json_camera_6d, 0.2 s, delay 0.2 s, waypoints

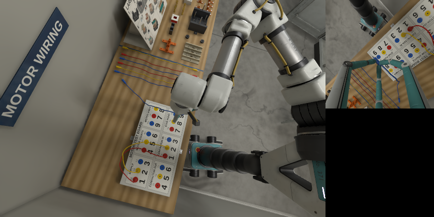R 74 19 662, 4 23 97, -100 4 3, 10, tips 0 -20 200, 8 1 197, -6 1 197. Base. Camera 847, 12 -24 -96
{"arm": {"position": [0.074, 0.019, 0.662], "rotation": [0.033, 0.972, -0.231, -0.999, 0.040, 0.028], "gripper": 0.010, "thumb": [0.000, -0.020, 0.200], "index": [0.008, 0.001, 0.197], "middle": [-0.006, 0.001, 0.197]}, "base": [0.000, 0.000, 0.000]}

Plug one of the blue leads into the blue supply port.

{"arm": {"position": [0.005, 0.107, 0.614], "rotation": [0.055, 0.970, -0.237, -0.915, -0.046, -0.401], "gripper": 0.012, "thumb": [0.000, -0.020, 0.200], "index": [-0.007, -0.001, 0.192], "middle": [0.009, -0.001, 0.191]}, "base": [0.000, 0.000, 0.000]}
